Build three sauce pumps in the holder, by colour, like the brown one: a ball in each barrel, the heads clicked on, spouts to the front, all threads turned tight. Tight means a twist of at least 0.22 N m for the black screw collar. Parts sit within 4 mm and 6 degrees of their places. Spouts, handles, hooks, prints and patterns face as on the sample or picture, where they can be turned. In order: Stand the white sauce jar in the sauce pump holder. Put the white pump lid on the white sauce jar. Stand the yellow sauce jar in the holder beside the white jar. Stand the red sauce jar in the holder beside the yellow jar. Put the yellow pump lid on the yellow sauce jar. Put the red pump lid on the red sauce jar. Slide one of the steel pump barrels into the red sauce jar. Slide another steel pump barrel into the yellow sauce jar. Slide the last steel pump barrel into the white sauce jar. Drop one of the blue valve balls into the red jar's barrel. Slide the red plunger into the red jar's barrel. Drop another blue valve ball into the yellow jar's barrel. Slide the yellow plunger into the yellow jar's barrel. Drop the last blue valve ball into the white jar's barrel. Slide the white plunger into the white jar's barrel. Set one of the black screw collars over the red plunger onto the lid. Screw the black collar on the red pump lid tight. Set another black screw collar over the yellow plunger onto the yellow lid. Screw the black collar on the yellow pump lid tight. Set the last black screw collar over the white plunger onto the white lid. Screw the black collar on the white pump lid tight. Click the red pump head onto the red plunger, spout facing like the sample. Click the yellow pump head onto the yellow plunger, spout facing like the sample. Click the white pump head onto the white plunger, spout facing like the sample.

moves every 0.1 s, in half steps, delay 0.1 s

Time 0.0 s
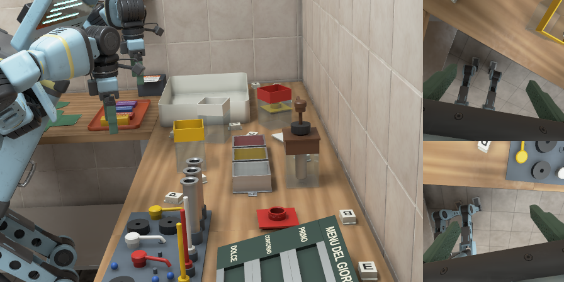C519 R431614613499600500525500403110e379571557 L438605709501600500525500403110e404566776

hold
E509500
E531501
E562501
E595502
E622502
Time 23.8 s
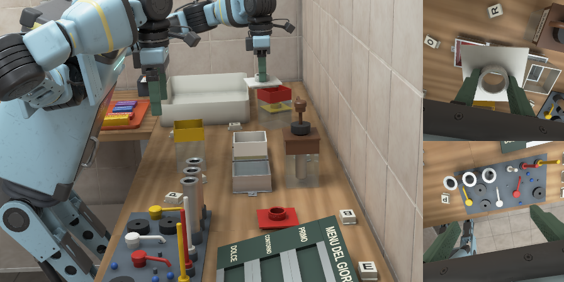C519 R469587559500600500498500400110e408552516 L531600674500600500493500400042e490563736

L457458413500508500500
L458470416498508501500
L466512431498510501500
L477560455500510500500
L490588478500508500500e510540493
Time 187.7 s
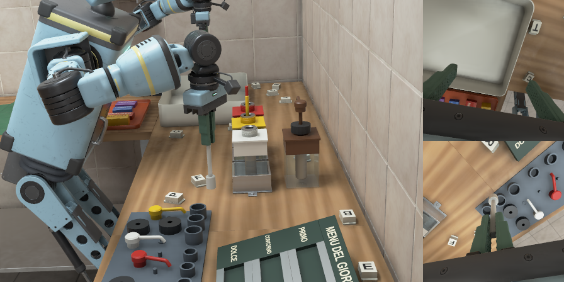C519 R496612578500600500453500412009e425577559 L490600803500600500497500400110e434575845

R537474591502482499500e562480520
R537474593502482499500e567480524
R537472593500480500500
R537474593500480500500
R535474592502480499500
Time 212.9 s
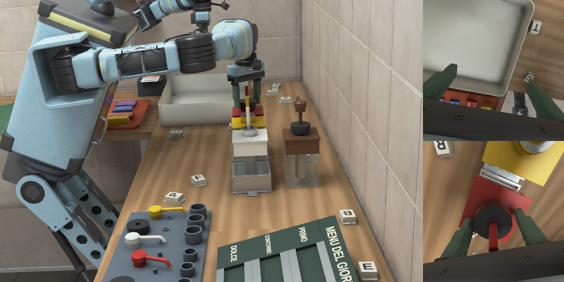C519 R521630700500600500431500428065e488573630 L490600803500600500497500400110e434575845

R500500500500394500500e500500500
R500500500500394500500
R500500500500400500500
R500500500500438500500
R500498500500478500500
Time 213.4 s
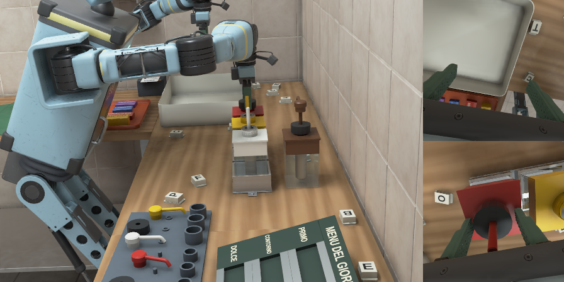C519 R521630700500600501511501401065e488574629 L490600803500600500497500400110e434575845

R500500500
R500500500500500500485
hold
hold
hold
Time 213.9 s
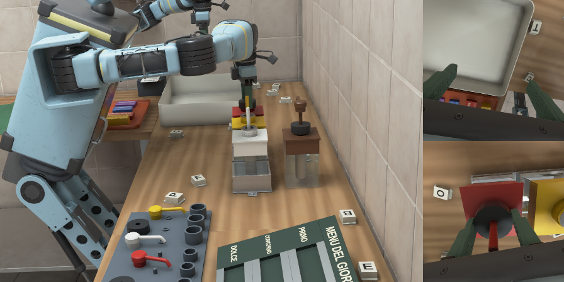C519 R521630700500600500513500401053e488574630 L490600803500600500497500400110e434575845

R500500500500508500500
R500500500500546500495
R500500500500586500500
R500500500500604500500
R500500500500608500500e501492502
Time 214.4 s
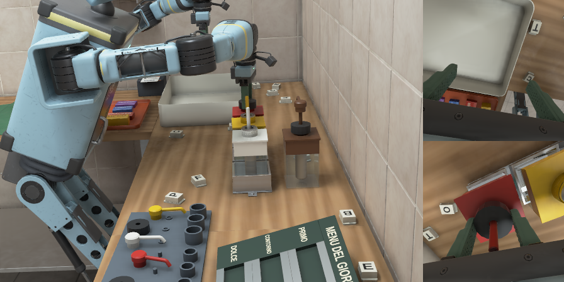C519 R521630700500600500459500409053e488574630 L490600803500600500497500400110e434575845

R500500500500608500500
R500500500500608500500
R500500500500608500500
R500500500500608500500e498488501
R500500500500610500500
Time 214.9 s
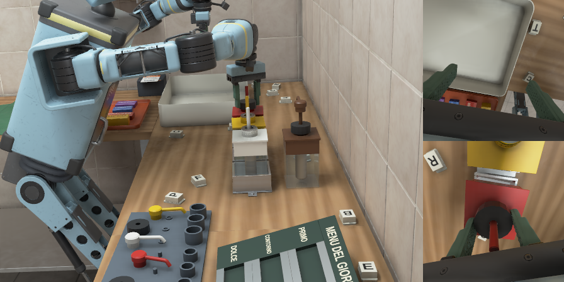C519 R521630700500600500401500487053e488571630 L490600803500600500497500400110e434576845

R500500500500608500500
R500500500500608500500
R500500500500608500500
R500500500500606500500
R500500500500608500500e499488502
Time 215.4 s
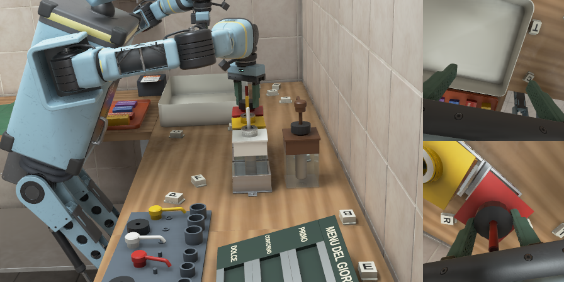C519 R521630700500600500438500578053e487570630 L490600803500600500497500400110e434576845

R498500501500608500500
R498500501500610500500
R498500501500608500500
R499500502500606500500
R499500502500608500500e496484501
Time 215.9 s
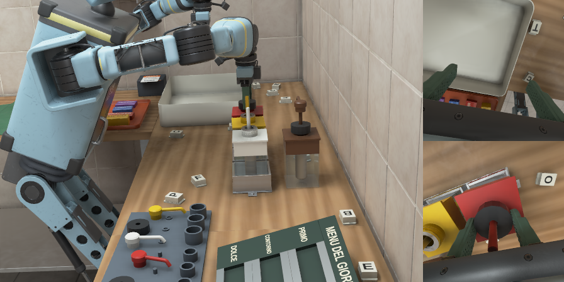C519 R521631700500600500535500594053e487567631 L490600802500600500497500400110e434576845

R501500502502608499500
R501500502502606499500
R501500502500608500500
R501500502500610500500
R499500502500600500512
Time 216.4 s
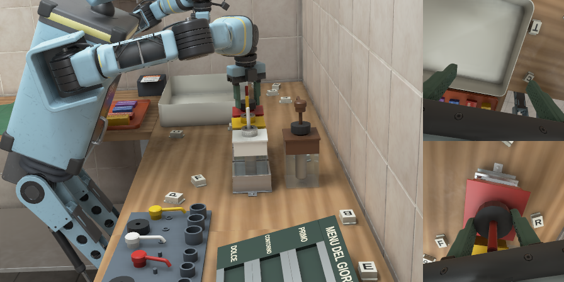C519 R521631700500600500598500519053e486564632 L490600803500600500497500400110e434575845

R498500501502562499500
R500498500502520499500
R502498499
hold
hold
hold
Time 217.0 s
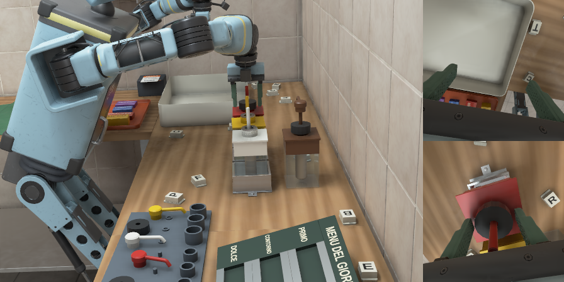C519 R521631700500600501600500491065e486563631 L490600803500600500497500400110e434575845

R499500498498454501500
R499500498498410499500
R500502500500394500500e501508498
R500502500500392500500
R500500500500392500500
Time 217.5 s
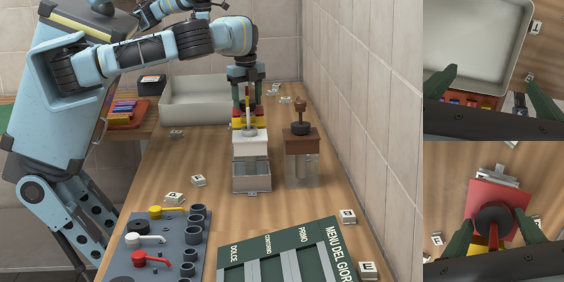C519 R521631700500600500579500562065e487565631 L490600803500600500497500400110e434576845

R500500500500394500500
R500500500500392500500
R500500500500392500500
R500500500500392500500
R500500500500392500500
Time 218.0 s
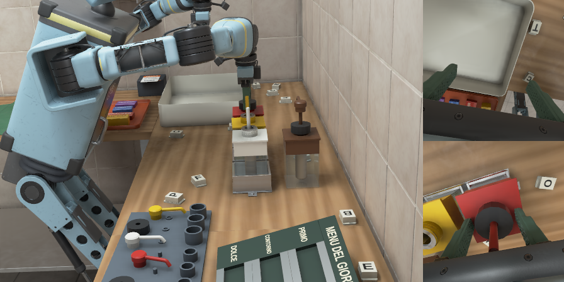C519 R521631700500600500488500599065e487569630 L490600803500600500497500400110e434576845

R499502498500394500500e499502496
R500500500499392498500
R500500500499392498500
R500502500500392500500
R500500500500392500500
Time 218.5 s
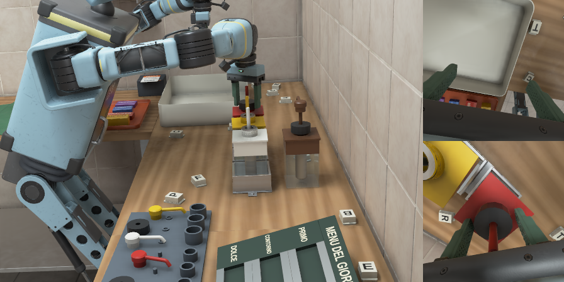C519 R521631700500600500409500542065e487570630 L490600803500600500497500400110e434575845

R500500500500392500500
R500500500500394500500
R500500500498392501500
R500500500498392501500
R500500500500392500500
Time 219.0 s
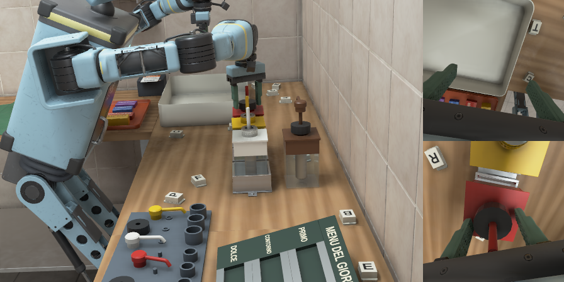C519 R521631700500600500417500444065e488573630 L490600803500600500497500400110e434575845

R500502500500394500500e499500498
R500502500500392500500
R500500500500392500500
R500500500498392501500
R500498500498394501500
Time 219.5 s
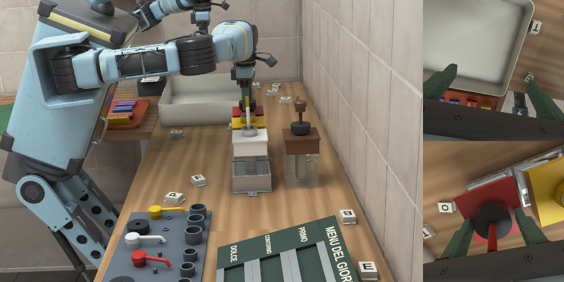C519 R521631700500600500505500400065e488574630 L490600803500600500497500400110e434575845

R500500500500400500500
R500500500500436500500
hold
hold
R500500500500500500484
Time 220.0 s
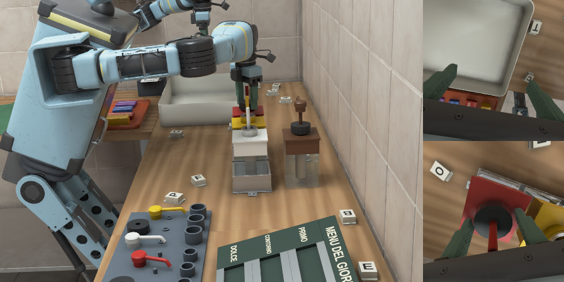C519 R521631700500600500551500414065e488575630 L490600803500600500497500400110e434575845

hold
hold
hold
R500502500500508500500
R500502500500544500493
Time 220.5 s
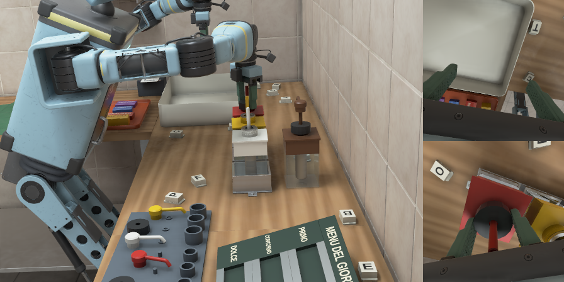C519 R521631700500600500549500413054e488575630 L490600803500600500497500400110e434575845

R500502500500584500504
R500502500500602500500e501494502
R500502500500604500500
R499502498500604500500
R499502498502606499500
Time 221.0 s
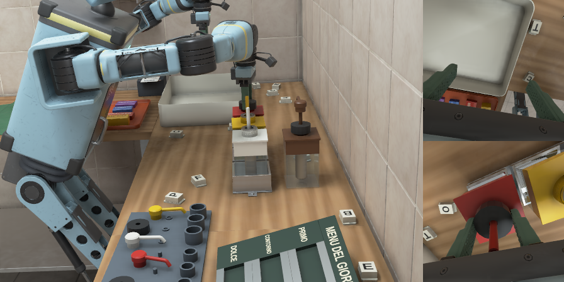C519 R521631700500600500461500408054e488574630 L490600803500600500497500400110e434576845

R500502500502604499500e500492500
R500502500500606500500
R500502500500604500500
R500502500502606499500
R500500500502606499500
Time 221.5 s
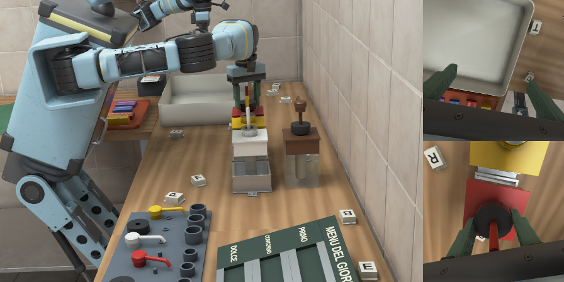C519 R521631700500600500402500482054e488572630 L490600803500600500497500400110e434576845

R500500500500604500500
R500500500500604500500e498486501
R500500500499604498500
R500500500499604498500
R500500500500604500500
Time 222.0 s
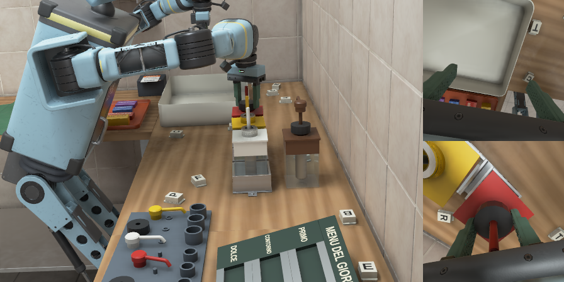C519 R521631700500600500431500573054e487570630 L490600803500600500497500400110e434576845

R500500500500606500500
R500500500500606500500
R498500501500604500500
R499500502500604500500
R499500502500592500500e497482505
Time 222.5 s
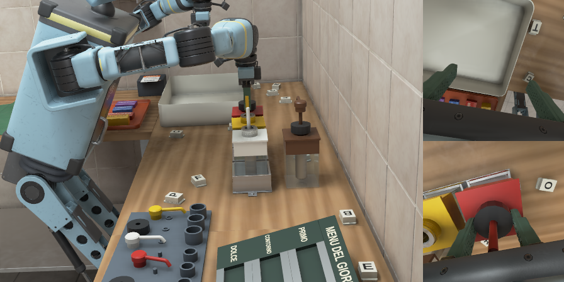C519 R521631700500600500524500597054e487568630 L490600803500600500497500400110e434576845

R501500502500582500500
R501500502500578500500
R501500502502582499500
R501500502502582499500
R501500502500574500500
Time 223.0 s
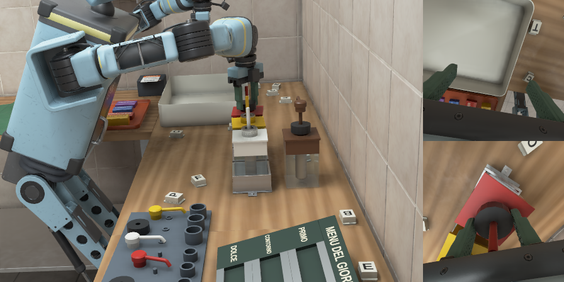C519 R521631700500600500583500556054e487565631 L490600803500600500497500400110e434575845

R502500501500548500500
hold
hold
hold
R502498501502504499512
hold
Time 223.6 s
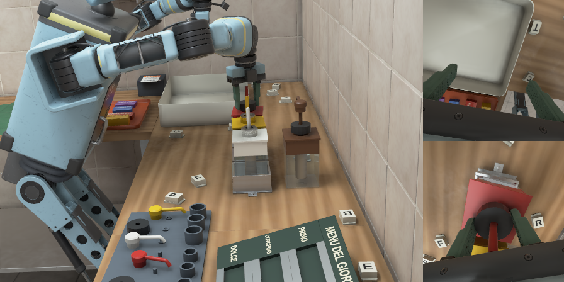C519 R521631700500600500592500539054e487565631 L490600803500600500497500400110e434575845

hold
hold
R498498501
R498484501
R499462498
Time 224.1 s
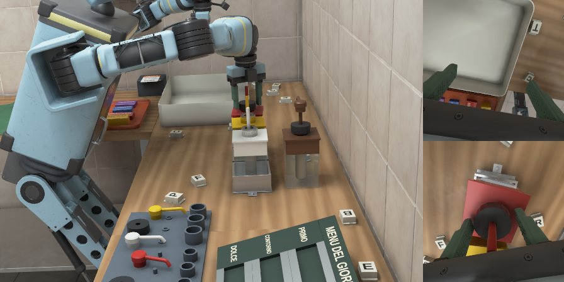C519 R521631700500600500593500537066e486564631 L490600803500600500497500400110e434575845

R499434498
R499414498500496500500
R490408486500476500500
R480418468500456500506
R466458441500440500500
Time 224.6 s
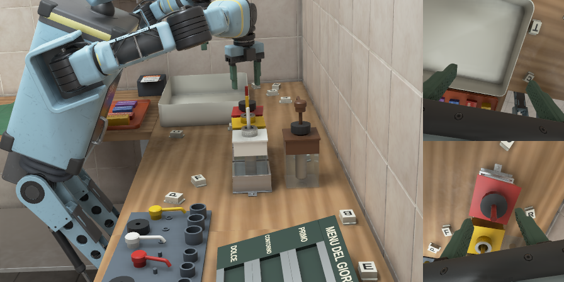C519 R520610698500600500587499548067e483554627 L490600803500600500497500400110e434575845

R452506420498434501500
R448530411498430501500
R448534411500430500500
R448534413501430502500
R448536411499430502500e458526410
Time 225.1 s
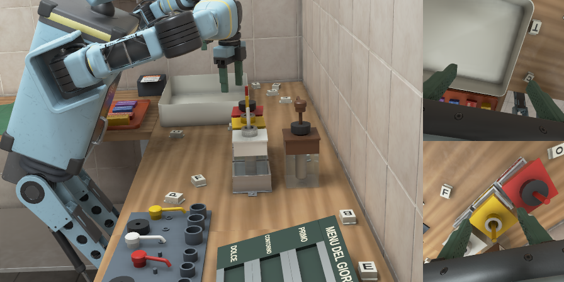C519 R507613676501600501541499591072e476560601 L490600803500600500497500400110e434575845

R448534413498430501500e451522414
R448534411498430501500e444526414
R448534411500430500500
R448534413500430500500
R448534413498430501500
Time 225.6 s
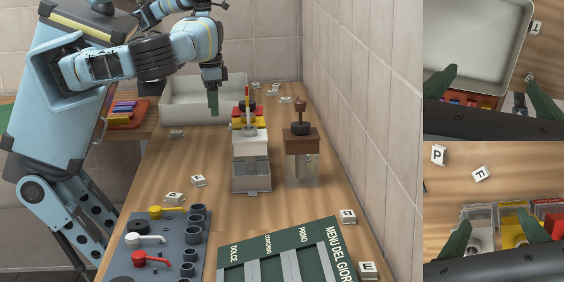C519 R492622651501600501475499597072e459568577 L490600803500600500497500400110e434576845

R448534413498430501500
R448534411499430502500
R448534411499430502500
R445534410500428500500
R446534412500430500500
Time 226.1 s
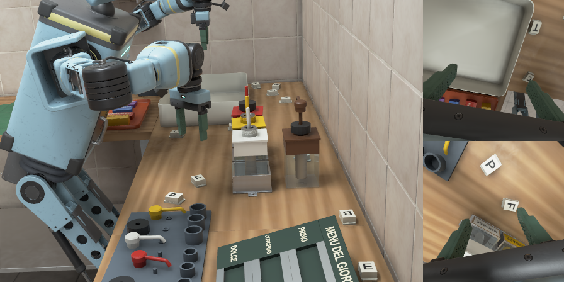C519 R478631627500600500420500561072e432577561 L490600803500600500497500400110e434576845

R446534412498428501500
R448534411498428501500
R448534411500430500500
R446534412501430502500e380520503 Le500498500
R446532412498428501500e386518510
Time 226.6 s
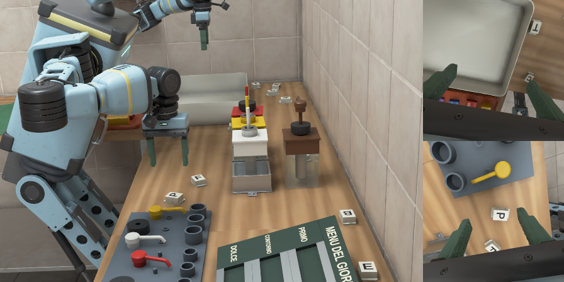C519 R464641602500600501400500498072e398583557 L490600803500600500497500400110e434575845

R446532412500428500500e395518519
R449532415500432500500
R453532422498436501500
R464522440498450501500
R476514461500468500500
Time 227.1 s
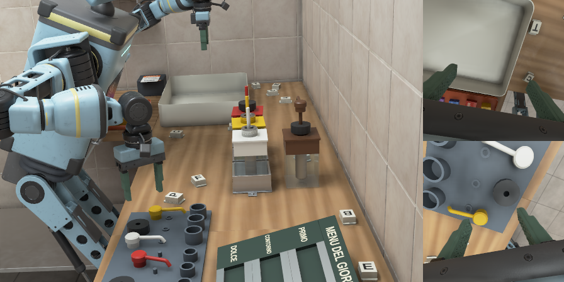C519 R450649579500600500420500440072e374585562 L490600803500600500497500400110e434575845

R488506480500484500500
R496502495498494501500
hold
hold
R500514500e502506499
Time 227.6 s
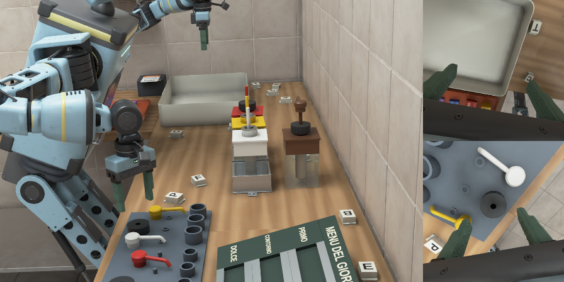C519 R448651576500600500427500431072e372584563 L490600803500600500497500400110e434575845

R502530499e508508498
R502548499
R501556498
R499554498
R500542500
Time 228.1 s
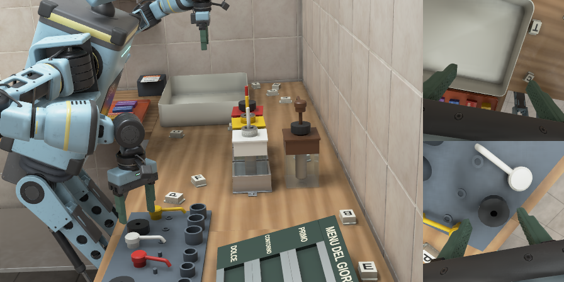C519 R448662576500600500427500431072e376585562 L490600803500600500497500400110e434575845

R500532500
R500520500
R500508500e500506500
R500502500
hold
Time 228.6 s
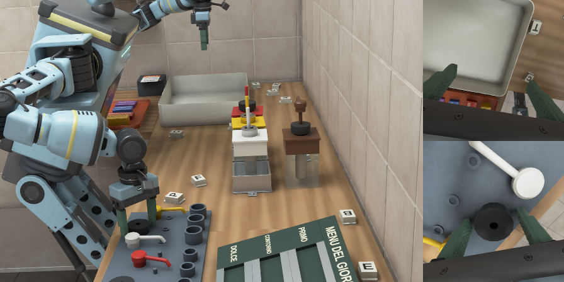C519 R448668576500600500427500432072e377585561 L490600803500600500497500400110e434575845

hold
R500500500500500500460
R500500500500500500460
R500500500500500500460
R500500500500500500490
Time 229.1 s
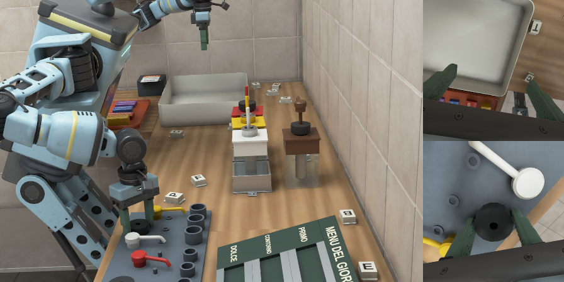C519 R448668576500600500427500432054e377585561 L490600803500600500497500400110e434575845

R500500500500500500490
R500500500500500500490
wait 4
R500482500
R501464502500498500500
R507444509500490500500
R516432518500480500500e500502500
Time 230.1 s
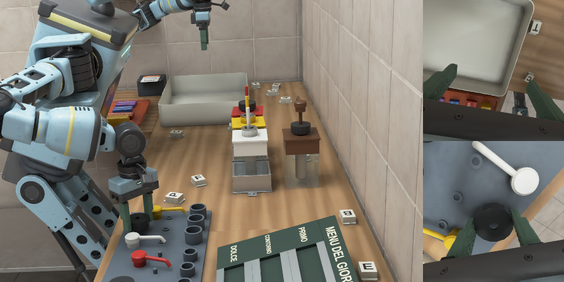C519 R449660576500600500429500429054e376584562 L490600803500600500497500400110e434575845

R530434539501474502500e526506490 Le503504497
R546444558501472502500
R556452571500470500500
R559454577502468499500
R559458577502470499500
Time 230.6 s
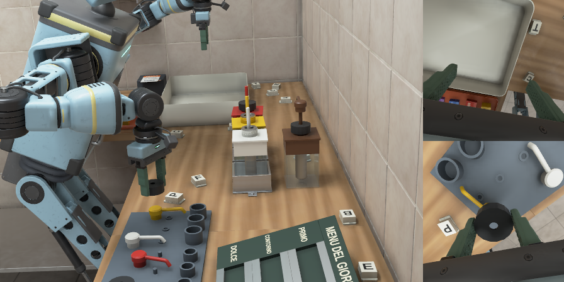C519 R461645592500600500452500413054e392584557 L490600803500600500497500400110e434575845

R559460577500470500500
R559460577500470500500
R559458577502470499500
R560458579502468499500e613474516
R559458577500468500500e612468526
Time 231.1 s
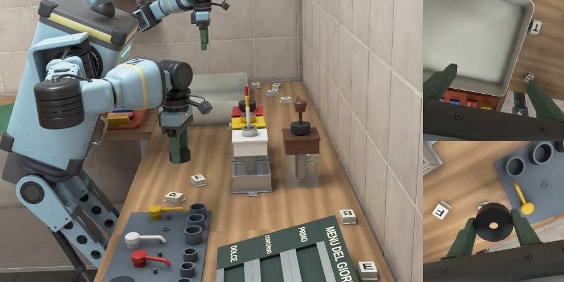C519 R477634614500600500479500402054e423579558 L490600803500600500497500400110e434575845

R559458577500470500500e605468532
R559460577502470499500e599472540
R559460577502468499500e592474545
R559458577499470498500e588470552
R557458577499470498500e584470559
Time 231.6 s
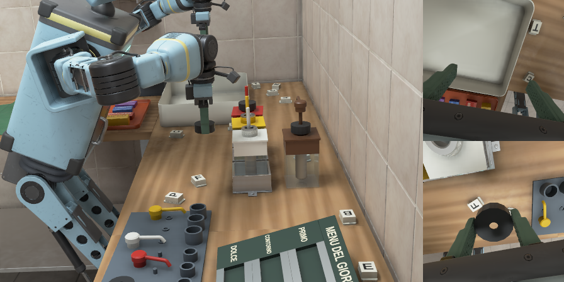C519 R493622635500600500509500400054e450571570 L490600803500600500497500400110e434575845

R557458577500468500500e576472562
R559458577502468499500e572474569
R559458577502470499500
R557458577500470500500
R557460575499470498500
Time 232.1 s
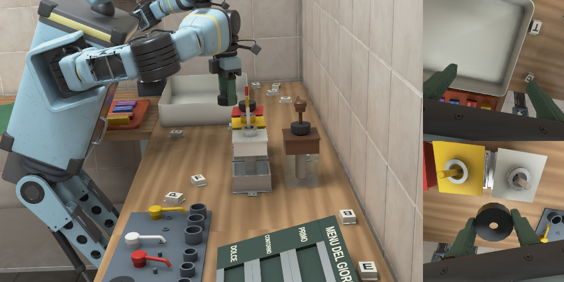C519 R509611656499600500538500407054e470564590 L490600803500600500497500400110e434575845

R556464571499470498500
R550472565502472499500
R534496545502480499500
R517518522499488498500
R506518507499494498500
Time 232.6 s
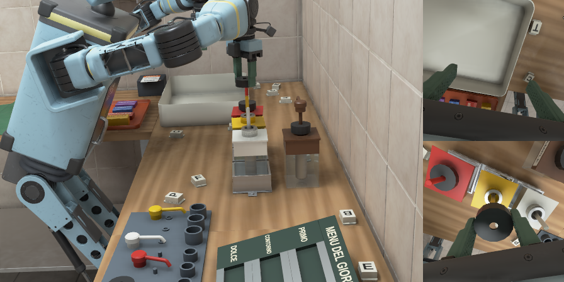C519 R520607671500600500557500418054e479562605 L490600803500600500497500400110e434575845

hold
hold
hold
R500512500e500498500
R500524500
